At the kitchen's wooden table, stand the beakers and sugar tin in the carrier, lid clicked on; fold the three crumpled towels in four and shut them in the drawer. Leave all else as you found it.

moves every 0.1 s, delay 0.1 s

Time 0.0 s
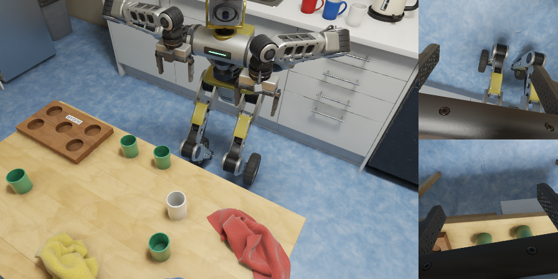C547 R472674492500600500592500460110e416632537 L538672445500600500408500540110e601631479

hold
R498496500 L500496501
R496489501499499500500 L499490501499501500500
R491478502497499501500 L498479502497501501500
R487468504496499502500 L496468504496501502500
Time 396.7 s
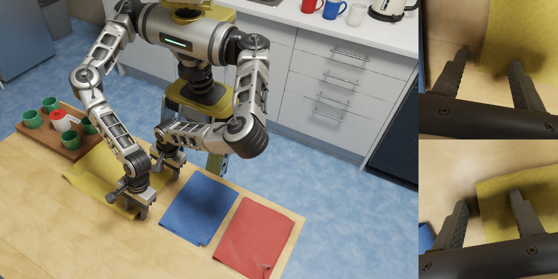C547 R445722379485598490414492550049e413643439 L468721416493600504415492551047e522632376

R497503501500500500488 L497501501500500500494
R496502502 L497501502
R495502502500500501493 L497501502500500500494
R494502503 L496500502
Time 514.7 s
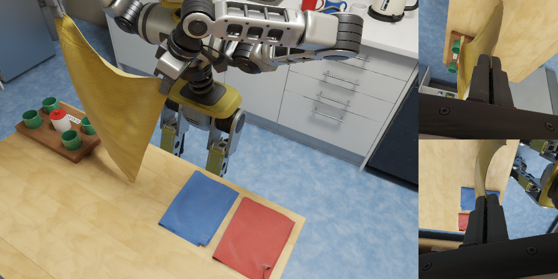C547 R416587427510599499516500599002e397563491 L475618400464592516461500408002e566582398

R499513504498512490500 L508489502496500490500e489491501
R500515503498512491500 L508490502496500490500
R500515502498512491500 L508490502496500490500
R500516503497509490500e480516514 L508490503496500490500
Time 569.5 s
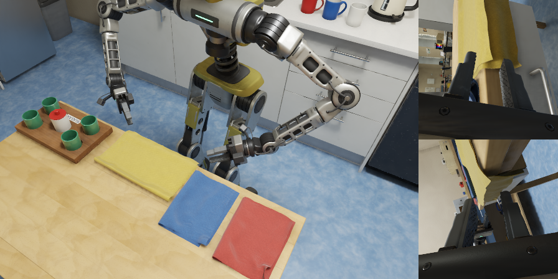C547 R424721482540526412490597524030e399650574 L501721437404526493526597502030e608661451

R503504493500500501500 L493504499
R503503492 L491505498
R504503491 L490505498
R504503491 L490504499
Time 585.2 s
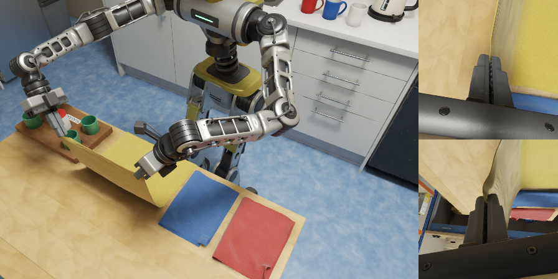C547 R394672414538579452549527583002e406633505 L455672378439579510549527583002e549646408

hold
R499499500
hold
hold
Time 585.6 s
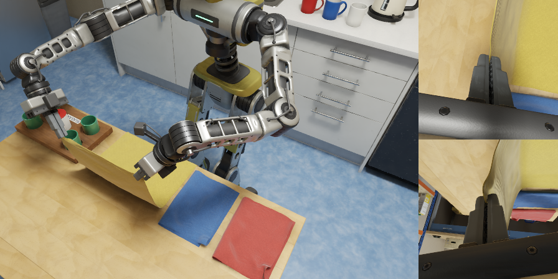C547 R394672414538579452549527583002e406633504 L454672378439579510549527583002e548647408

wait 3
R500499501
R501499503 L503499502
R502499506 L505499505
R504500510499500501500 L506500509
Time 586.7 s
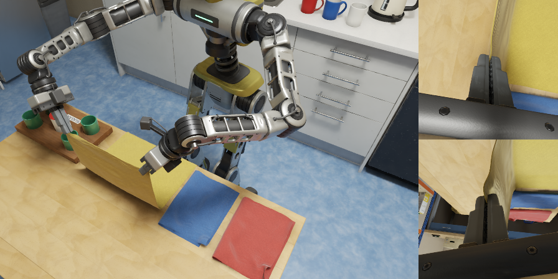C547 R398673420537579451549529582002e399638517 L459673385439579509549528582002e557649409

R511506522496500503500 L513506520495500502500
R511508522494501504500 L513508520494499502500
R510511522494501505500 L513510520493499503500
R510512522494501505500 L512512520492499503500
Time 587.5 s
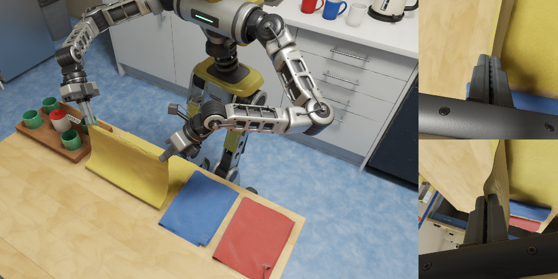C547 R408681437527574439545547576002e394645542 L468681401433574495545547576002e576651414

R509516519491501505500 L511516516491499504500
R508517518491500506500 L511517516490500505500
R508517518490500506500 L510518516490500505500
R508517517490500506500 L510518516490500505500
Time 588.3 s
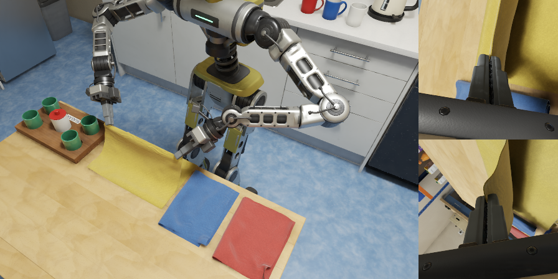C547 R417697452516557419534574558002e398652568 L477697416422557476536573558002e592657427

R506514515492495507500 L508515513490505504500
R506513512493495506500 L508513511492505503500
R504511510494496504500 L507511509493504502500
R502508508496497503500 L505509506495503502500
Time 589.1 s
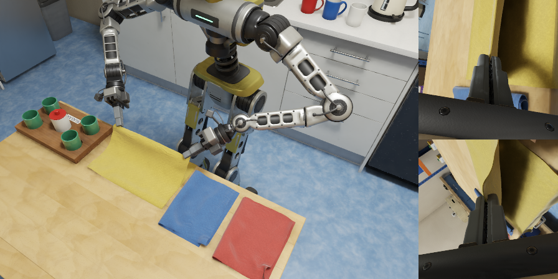C547 R421705459518547413519585550002e401653573 L482705423415547475535584541002e598660435

hold
R500501502500500501500 L501501501499500500500
R501504504500499501500 L502504503
R502506506499497501500 L504506504498502500500
R503507508499496501500 L505508506498504501500
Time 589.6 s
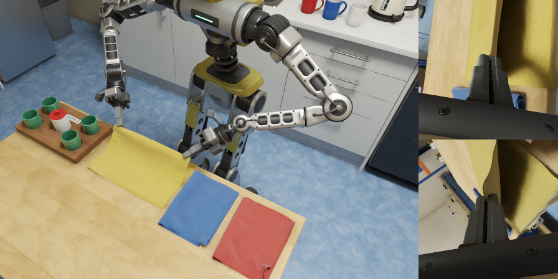C547 R422707460519546414518585550002e400652573 L482706424415547476535585540002e598661436

R504510509499495502500 L505510508497505501500
R504511511498494503500 L506512510497506500500
R504511511497494503500 L506512511496506501500
R505512511497494503500 L506512510495506502500
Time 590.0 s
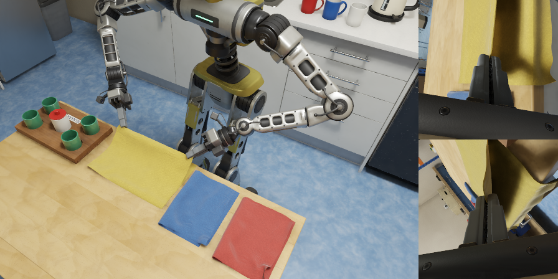C547 R424711464525545414511587549002e397646570 L484711428413545481537587533002e601662440

R505511510495494503500 L505511509494506503500
R504509508492494503500 L505510508493506504500
R504509507492493504500 L504509507492506505500
R504509508492493504500 L504508507492506505500
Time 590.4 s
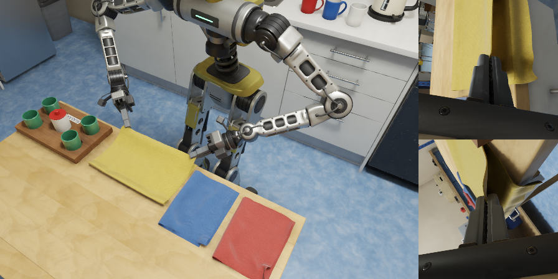C547 R426715468530540413503591542002e396646568 L486715432409539485536591523002e602665446

R504508507491494504500 L504508506492506505500
R504507506491495504500 L504508506492505505500
R503507506493495504500 L504507506493505505500
R502506505495496503500 L503506505495504504500
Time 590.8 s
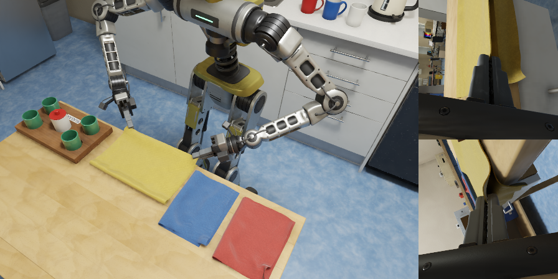C547 R427719470536530412494595530002e397649566 L488719434405531489530595509002e603672458

R502504503496497502500 L502505503497503503500
R501503502497498501531 L502503502498502502531
R500502502
L500500501499500500500
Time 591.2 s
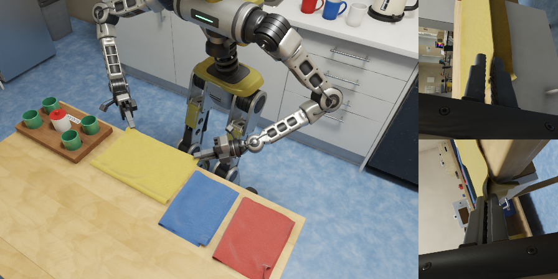C547 R428721472540526412489596524011e397651565 L489721436404525492525597503023e602675464

hold
L500501500
R499501501 L502501500
R498502504 L504502500
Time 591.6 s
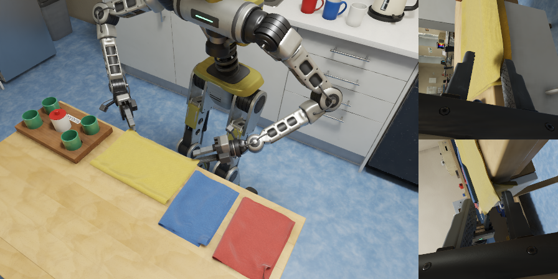C547 R428721472540526412489597524033e397651565 L489721436404525492525597502033e602675465

R496503508 L509503501
R494503512 L514503501
R493503516 L517503502
R492504517 L518503502
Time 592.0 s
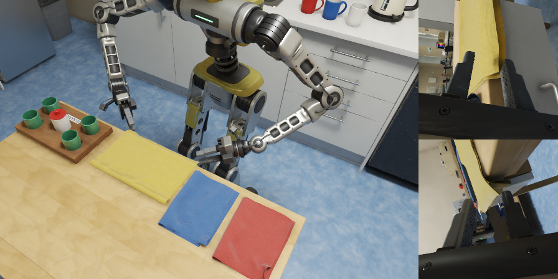C547 R427722476540526412489597524033e397650567 L493722436404525492525597502033e604674467

R493502515 L516502502
R495501512 L513500501
R497500507 L507500501
L502500500
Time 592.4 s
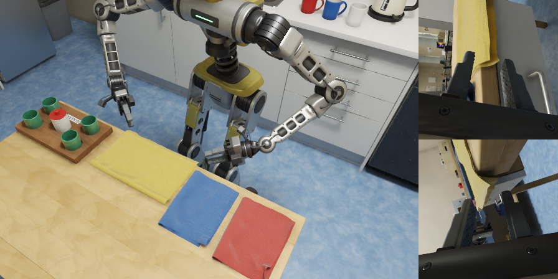C547 R424723482540526412489597524033e397648570 L500723437404525492525597502033e607671471

hold
hold
L499498500500500499500
L498495501499501497500
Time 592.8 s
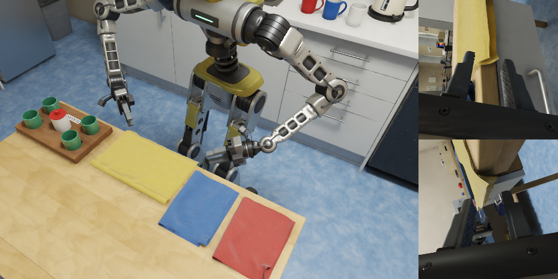C547 R424723483540526412489597524033e397648570 L501723437404525492525597502033e607671472

L498493501497502495500
L497492500495502493500
L496489500494502490500
L495486501493503488500
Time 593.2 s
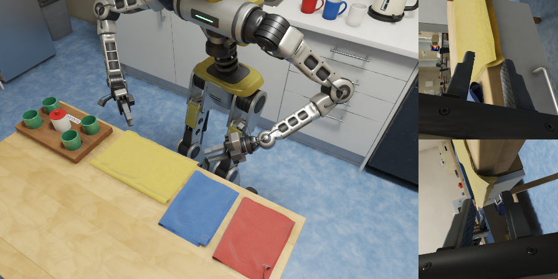C547 R424723483540526412489597524033e397648570 L500720437406533492534594496033e609667466

L493483501492504487500
L493482501492504487500
L494485499492502488500e484467448
L494489497493501489500e485480467
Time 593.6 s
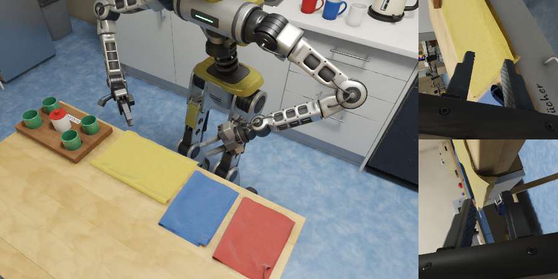C547 R424723483540526412489597524033e397648570 L496711437415551491552583481033e606648436

L493491497494502489500e487490478
L487491496495502489500e485500482
L479490495496502488500e479511483
L473489494496503486500
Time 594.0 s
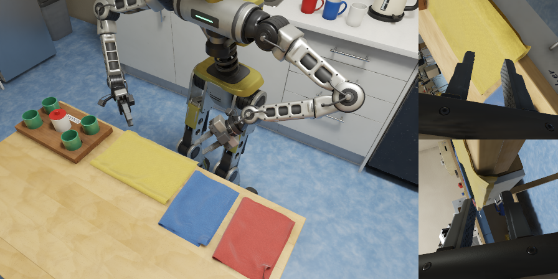C547 R424723483540526412489597524033e397648570 L492708436423562488563573474033e601646430

L467490492496503484500
L462489491496503483500
L461488490496503483500
L461489489495503483500
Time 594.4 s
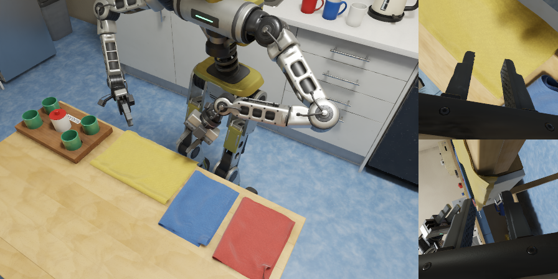C547 R424723483540526412489597524033e397648570 L477703433439578487577554466033e583657421

L461490489495503483500
L460491489495501484513
L458494489496499486500
L457497490496498488500
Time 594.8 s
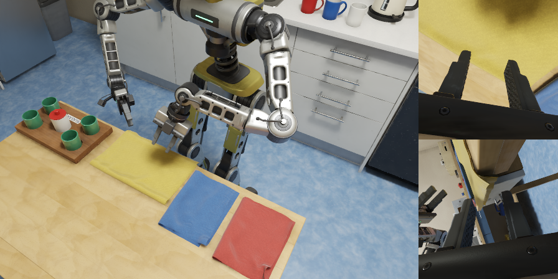C547 R424723483540526412489597524033e397648570 L459699428459589482586531460046e553661415

L457499491496497488500
L458499491497497488500
L460499491497497489500
L465500492497497491500
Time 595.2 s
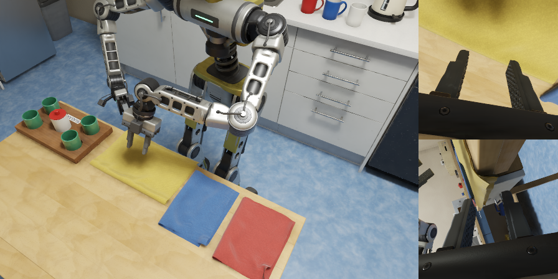C547 R424723483540526412489597524033e397648570 L440699425477594476592512462046e525657418

L471500494497498493500
L477500495498499495500
L483500496498499497500
L489500497
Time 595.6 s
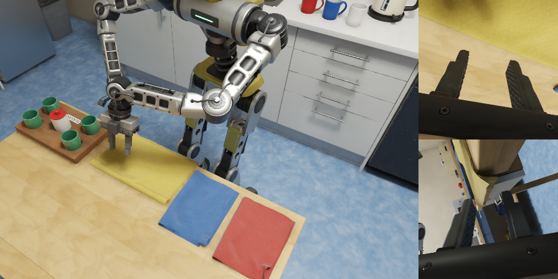C547 R424723483540526412489597524033e397648570 L428698422489595472594500465046e505651426

L495500499499500500500
L499500499500500500500
hold
hold
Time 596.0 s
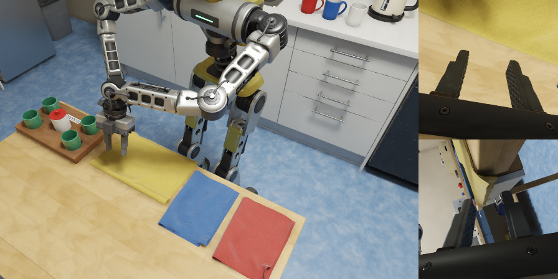C547 R424723483540526412489597524033e397648570 L426698422489595471594500465046e504650427

B501500496
B501500482
L499501501 B500500465
B499500452
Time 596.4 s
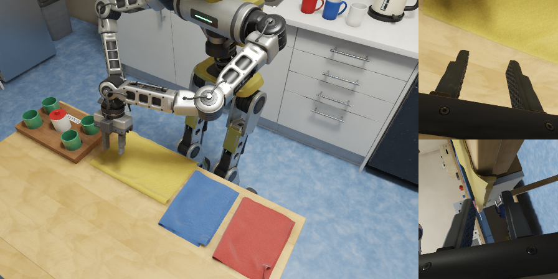C547 R422723486537526411490597524033e398648573 L423699425488595472592500462046e502650427

R500500502 B500500450
R500500501 L500500500 B500500458
B500500475
hold
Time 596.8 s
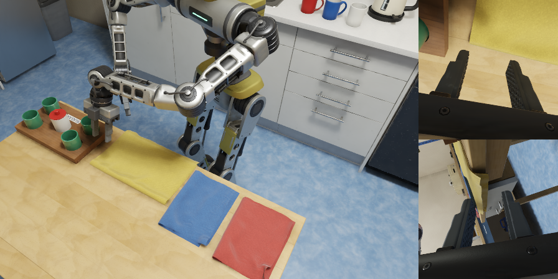C547 R418723500524526406494597525033e407648590 L410699440484595474586500449046e487650431

L501500499
R500500499
R500500499
hold
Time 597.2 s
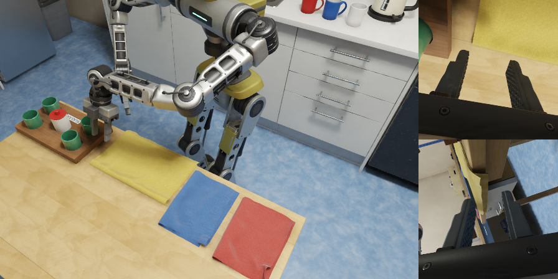C547 R418723499524526406494597525033e407648590 L410699439484595474586500449046e487650431

hold
R502501495500499500517 L499502499
R504501489500498500500 L498504498
R505502484500496500500 L496507496501500501500
R506502481500495500500 L494509494
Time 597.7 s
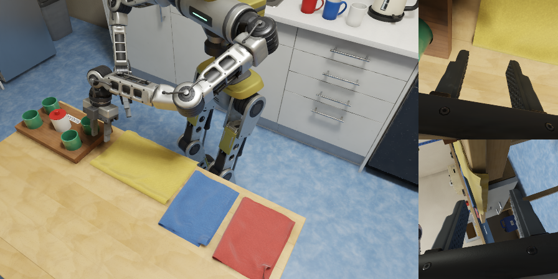C547 R419723497525526407493597525050e407649588 L410699439484595474586500449046e487651431

R507502478500494500500 L493511493
R508503476500494500500 L493511494501500501500
R509503475500494500500 L493511494
R509503476500494500500 L493511494501500501500
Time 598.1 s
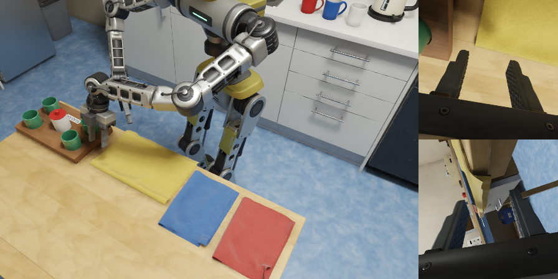C547 R421724488533526409491597524050e404652580 L407704436483595475586502449046e486651433

R509503476500495500500 L492511494
R509503477500497500500 L492511493501500501500
R509503479 L493510494
R509502480 L494509494501500501500
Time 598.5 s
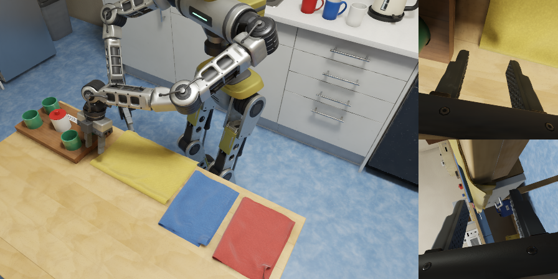C547 R426726476540525412490597523050e403655568 L403710433482596477586504449046e484652436

R507502484 L495507496
R506502488 L497505497500500501500
R503501494
R501500498
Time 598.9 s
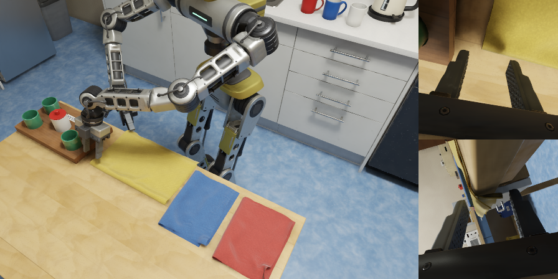C547 R428727470540526412490597523050e404657565 L401712431481596477586505449046e483652438

hold
hold
L500503500500500499495
L500505500500500498500
R500500500 L500506500499501497500
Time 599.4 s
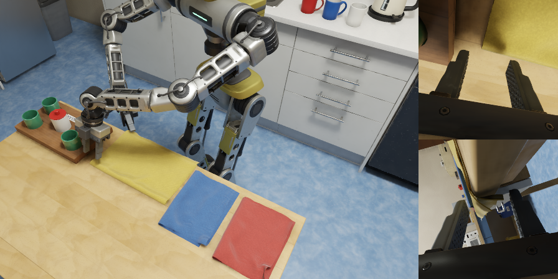C547 R429727469540526412490597523050e404657564 L401713431482596477586504449040e483652438

L500507499499501496500
L500508499499500496500
L501508500499500496500
L501506500499500496500
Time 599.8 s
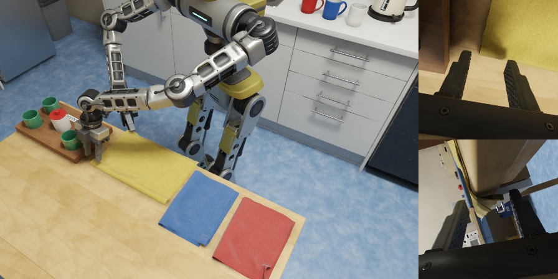C547 R429727469540526412490597523050e404657564 L401716431487596476586499449041e480651443

L501505500500500497500
hold
hold
hold
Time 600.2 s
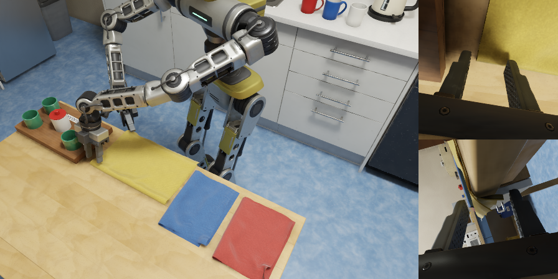C547 R429727469540526412490597523050e404657564 L402718431491597476586495449041e477650447

hold
L500502499
L500503499
L500503500
L500503501
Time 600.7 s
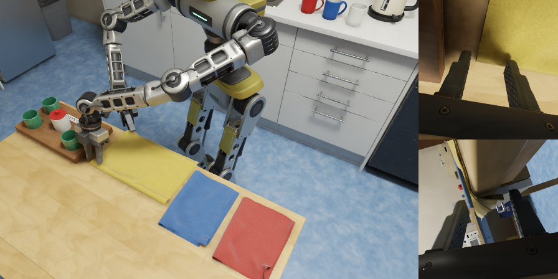C547 R429727469540526412490597523050e404657564 L402719431491597476586495449041e477650448

L499503501
L499503500
L500503500
L500504500
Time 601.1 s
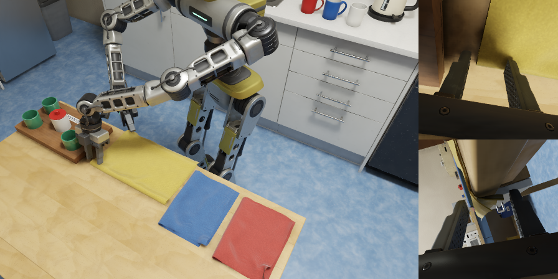C547 R429727469540526412490597523050e404657564 L401720431491597476586495449041e477650449

L500504499
L500503500
L500503500
L500503500
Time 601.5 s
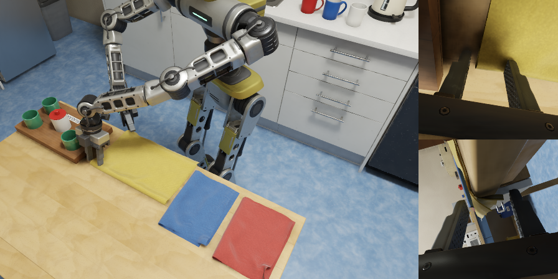C547 R429727469540526412490597523050e404657564 L402722431491597476586495449041e476650451

L500503500
L500503500
L500504500
L500505500
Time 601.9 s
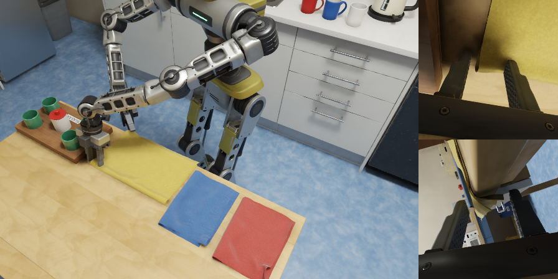C547 R429726469540526412489597523050e404657564 L401723431491597476586495449040e476650452

L500500500
hold
hold
hold
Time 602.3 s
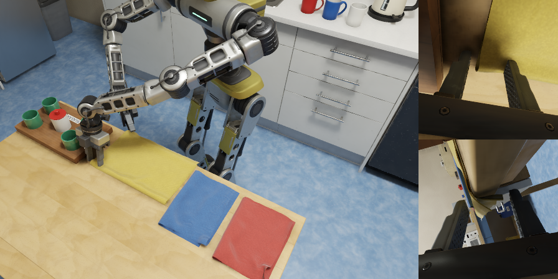C547 R429727469540526412490597523050e404658564 L401723431491597476586496449041e476650452

hold
hold
L500501499
L500502499
hold
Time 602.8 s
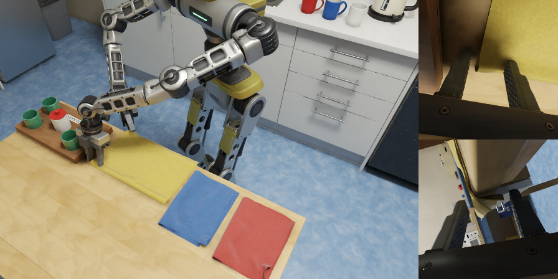C547 R429726469540526412489597523050e404657564 L401723431491597476586495449040e475650452

hold
L500503499
hold
L501503499499500500495
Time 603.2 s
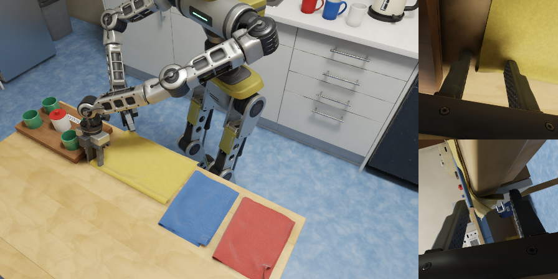C547 R429726469540526412489597523050e404657564 L401723431491597476586495448040e475650452

L502502498
L503502498500500500495
L504503497
L504503498500499499494
